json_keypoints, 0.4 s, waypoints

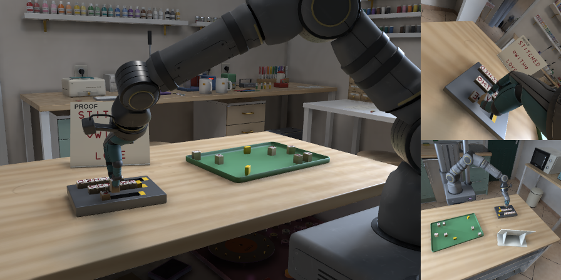R 447 382 55, 0 3 -100, 99 -12 -1, 7, tips 13 27 104, 13 54 105, 6 38 53. Base. Camera -278 638 307, 82 -53 -22, -54 -84 1
{"arm": {"points": [447.0, 378.1, 174.9, 433.6, 383.9, 55.1, 460.0, 380.7, 54.9], "thumb": [13.3, 27.0, 103.9], "index": [12.7, 54.4, 105.0], "middle": [5.6, 37.7, 53.1]}, "base": [0.0, 0.0, 0.000]}

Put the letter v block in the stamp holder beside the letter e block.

{"arm": {"points": [446.5, 379.7, 164.3, 436.3, 385.1, 44.4, 456.2, 382.7, 44.3], "thumb": [14.2, 38.3, 100.2], "index": [15.3, 42.4, 101.7], "middle": [5.6, 37.8, 53.1]}, "base": [0.0, 0.2, 0.000]}
